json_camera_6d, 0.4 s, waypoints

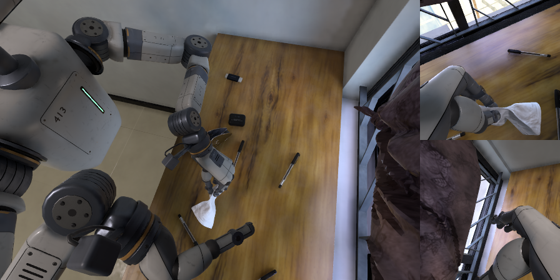R 46 178 290, 94 4 33, -3 100 -5, 96, tips 15 -12 123, 21 106 124, 4 106 125, -13 107 122, -28 104 102. L 11 143 612, -11 72 68, -92 -33 21, 0, tips 15 -38 125, 17 -52 126, 6 -45 63, -10 -43 56, -22 -42 51. Camera 730, -6 -43 -90
{"right": {"position": [0.046, 0.178, 0.290], "rotation": [0.330, -0.038, -0.943, -0.026, 0.998, -0.049], "gripper": 0.096, "thumb": [0.015, -0.012, 0.123], "index": [0.021, 0.106, 0.124], "middle": [0.004, 0.106, 0.125], "ring": [-0.013, 0.107, 0.122], "little": [-0.028, 0.104, 0.102]}, "left": {"position": [0.011, 0.143, 0.612], "rotation": [-0.377, 0.606, -0.700, -0.920, -0.332, 0.207], "gripper": 0.000, "thumb": [0.015, -0.038, 0.125], "index": [0.017, -0.052, 0.126], "middle": [0.006, -0.045, 0.063], "ring": [-0.010, -0.043, 0.056], "little": [-0.022, -0.042, 0.051]}}

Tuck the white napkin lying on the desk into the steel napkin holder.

{"right": {"position": [0.046, 0.178, 0.290], "rotation": [0.331, -0.038, -0.943, -0.026, 0.998, -0.049], "gripper": 0.096, "thumb": [0.015, -0.012, 0.123], "index": [0.021, 0.106, 0.124], "middle": [0.004, 0.106, 0.125], "ring": [-0.013, 0.107, 0.122], "little": [-0.028, 0.104, 0.102]}, "left": {"position": [0.006, 0.076, 0.551], "rotation": [-0.434, 0.584, -0.686, -0.890, -0.393, 0.230], "gripper": 0.000, "thumb": [0.016, -0.055, 0.119], "index": [0.019, -0.036, 0.119], "middle": [0.006, -0.045, 0.063], "ring": [-0.010, -0.043, 0.056], "little": [-0.021, -0.041, 0.051]}}
